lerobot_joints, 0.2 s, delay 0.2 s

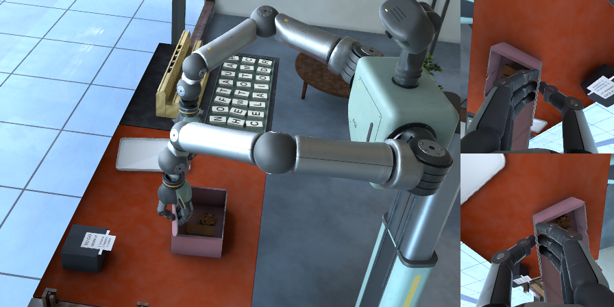R joints 101 44 -118 86 -64 16 -17, 585 -284 191, -1 16 -99, -86 50 9, 0, tips 0 -9 144, 23 6 146, 0 7 147, -23 7 147. L joints 98 3 -120 59 -61 29 -15, 632 10 194, -6 -15 -99, 97 23 -9, 0, tips 0 9 144, 23 -5 146, 0 -6 146, -23 -8 147. Torso joints 897. Base. Camera 688 1214 1344, -13 -79 -60, -99 10 8
{"right_j1.pos": 101.0, "right_j2.pos": 43.6, "right_j3.pos": -118.1, "right_j4.pos": 85.6, "right_j5.pos": -64.1, "right_j6.pos": 16.2, "right_j7.pos": -16.7, "right_grip.pos": 0, "right_thumb_x.pos": 0.0, "right_thumb_y.pos": -9.0, "right_thumb_z.pos": 144.5, "right_index_x.pos": 23.0, "right_index_y.pos": 6.1, "right_index_z.pos": 145.6, "right_middle_x.pos": 0.0, "right_middle_y.pos": 6.5, "right_middle_z.pos": 146.6, "right_ring_x.pos": -23.0, "right_ring_y.pos": 7.3, "right_ring_z.pos": 147.0, "left_j1.pos": 98.1, "left_j2.pos": 2.6, "left_j3.pos": -120.3, "left_j4.pos": 59.3, "left_j5.pos": -61.2, "left_j6.pos": 28.8, "left_j7.pos": -14.6, "left_grip.pos": 0, "left_thumb_x.pos": 0.0, "left_thumb_y.pos": 9.1, "left_thumb_z.pos": 144.4, "left_index_x.pos": 23.0, "left_index_y.pos": -5.3, "left_index_z.pos": 145.8, "left_middle_x.pos": 0.0, "left_middle_y.pos": -6.3, "left_middle_z.pos": 146.5, "left_ring_x.pos": -23.0, "left_ring_y.pos": -7.6, "left_ring_z.pos": 146.8, "t1.pos": 896.8, "forward.pos": 0.0, "left.pos": 0.0, "turn_left.pos": 0.0}

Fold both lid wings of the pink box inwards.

{"right_j1.pos": 98.6, "right_j2.pos": 50.3, "right_j3.pos": -113.2, "right_j4.pos": 96.0, "right_j5.pos": -61.7, "right_j6.pos": 8.6, "right_j7.pos": 9.9, "right_grip.pos": 0, "right_thumb_x.pos": 0.0, "right_thumb_y.pos": 6.0, "right_thumb_z.pos": 137.4, "right_index_x.pos": 23.0, "right_index_y.pos": 1.6, "right_index_z.pos": 143.0, "right_middle_x.pos": 0.0, "right_middle_y.pos": -1.0, "right_middle_z.pos": 143.1, "right_ring_x.pos": -23.0, "right_ring_y.pos": -2.3, "right_ring_z.pos": 142.6, "left_j1.pos": 94.6, "left_j2.pos": 11.7, "left_j3.pos": -109.5, "left_j4.pos": 73.0, "left_j5.pos": -62.1, "left_j6.pos": 14.7, "left_j7.pos": 11.5, "left_grip.pos": 0, "left_thumb_x.pos": 0.0, "left_thumb_y.pos": -5.6, "left_thumb_z.pos": 136.7, "left_index_x.pos": 23.0, "left_index_y.pos": 0.1, "left_index_z.pos": 143.1, "left_middle_x.pos": 0.0, "left_middle_y.pos": 2.1, "left_middle_z.pos": 142.5, "left_ring_x.pos": -23.0, "left_ring_y.pos": 2.5, "left_ring_z.pos": 142.8, "t1.pos": 897.1, "forward.pos": 0.0, "left.pos": 0.1, "turn_left.pos": 0.0}
